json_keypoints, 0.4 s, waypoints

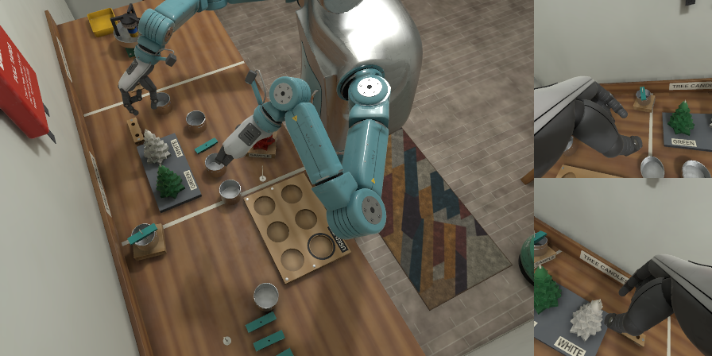R 646 31 205, -5 26 -97, 98 20 0, 21, tips 15 22 124, 15 72 125, 7 43 72. L 452 275 273, 31 -33 -89, -73 -68 -1, 23, tips 16 -21 124, 15 -73 126, 6 -44 74. Base. Camera 473 770 1017, -11 -47 -87, -97 24 0
{"right": {"points": [651.8, 0.0, 320.6, 625.9, 26.7, 204.7, 665.9, 34.9, 204.8], "thumb": [15.4, 21.8, 124.1], "index": [14.8, 72.2, 125.1], "middle": [6.6, 43.0, 71.8]}, "left": {"points": [414.5, 313.9, 379.5, 436.4, 260.1, 272.4, 467.5, 289.1, 272.6], "thumb": [15.7, -20.5, 124.4], "index": [15.3, -72.6, 125.7], "middle": [5.8, -43.7, 73.7]}, "base": [0.0, 0.0, 0.000]}

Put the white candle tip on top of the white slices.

{"right": {"points": [600.9, -51.2, 339.3, 574.1, -24.8, 223.5, 614.8, -16.4, 223.4], "thumb": [15.2, 21.9, 124.0], "index": [14.7, 71.6, 125.1], "middle": [6.6, 43.2, 73.7]}, "left": {"points": [414.6, 312.9, 380.6, 436.3, 259.3, 273.4, 467.0, 287.9, 273.6], "thumb": [15.8, -19.9, 124.4], "index": [15.2, -71.9, 125.6], "middle": [5.8, -43.8, 74.0]}}
